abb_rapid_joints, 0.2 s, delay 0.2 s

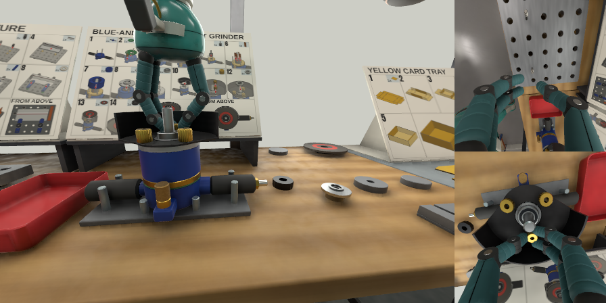R joints 117 36 -68 99 92 -94 5, 457 43 121, 9 4 -99, 10 99 5, 5, tips 0 -11 145, 12 11 146, -12 9 146. L joints 115 118 -74 113 -69 99 14, 373 452 195, 0 0 -100, 98 -17 0, 19, tips 0 19 145, 12 -18 146, -12 -18 147. Torso joints 395. Base. Head -6 16. Camera 190 -10 148, 96 -10 -27, -11 -99 0
T_ROB_R: MoveAbsJ [117.5,35.8,-68.2,99.1,92.0,-93.9,5.3], vmax, fine, tool0;
T_ROB_R: g_MoveTo 4.7;
T_ROB_R: Set_thumb [0.0,-11.5,144.6];
T_ROB_R: Set_index [11.5,11.5,145.9];
T_ROB_R: Set_middle [-11.5,9.2,145.8];
T_ROB_L: MoveAbsJ [114.5,117.8,-74.5,113.2,-69.0,98.5,13.6], vmax, fine, tool0;
T_ROB_L: g_MoveTo 19.2;
T_ROB_L: Set_thumb [0.0,18.6,145.1];
T_ROB_L: Set_index [11.5,-17.7,146.5];
T_ROB_L: Set_middle [-11.5,-17.7,146.7];
Set_torso [394.8];
Set_base [0.0,0.0,0.0];
Set_head [-6.1,15.8];

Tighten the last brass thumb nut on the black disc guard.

T_ROB_R: MoveAbsJ [118.1,36.0,-68.8,101.0,90.4,-93.8,27.8], vmax, fine, tool0;
T_ROB_R: g_MoveTo 0.0;
T_ROB_R: Set_thumb [0.0,10.6,132.5];
T_ROB_R: Set_index [11.5,-6.2,137.8];
T_ROB_R: Set_middle [-11.5,-7.5,137.3];
T_ROB_L: MoveAbsJ [114.6,117.9,-74.3,113.1,-68.9,98.7,13.6], vmax, fine, tool0;
T_ROB_L: g_MoveTo 19.3;
T_ROB_L: Set_thumb [0.0,19.5,145.1];
T_ROB_L: Set_index [11.5,-18.5,146.5];
T_ROB_L: Set_middle [-11.5,-17.6,146.8];
Set_base [0.0,-0.1,0.0];
